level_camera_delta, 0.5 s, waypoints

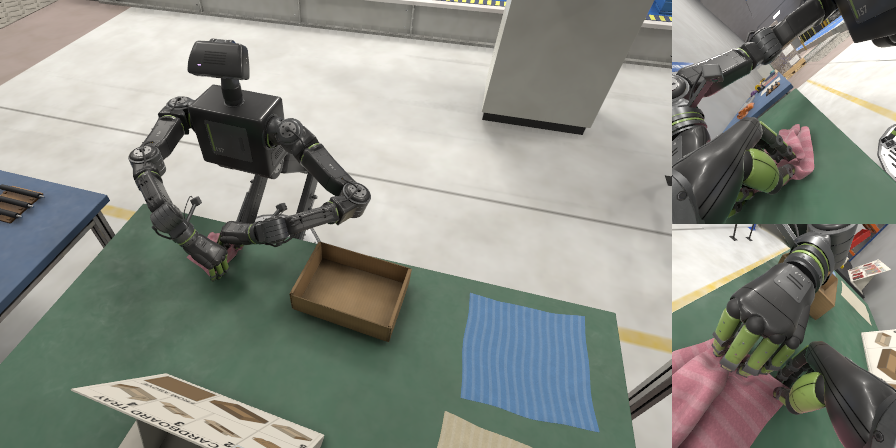R -364 992 751, -5 100 2, 94 6 -33, 1, tips 15 37 124, 23 52 126, 5 53 126, -13 54 123, -29 55 110. L -336 990 842, -35 93 12, 88 37 -31, 0, tips 16 -35 123, 25 -49 125, 4 -51 126, -13 -54 123, -29 -55 110. Base. Camera 1014, -1 73 68, 100 2 0

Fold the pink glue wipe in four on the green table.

R500500501500499499540t500482500i498524499m500521499r501521499l502523499 L499500500500500501543t499518501i496474501m500477500r500479499l501479499 B500499500
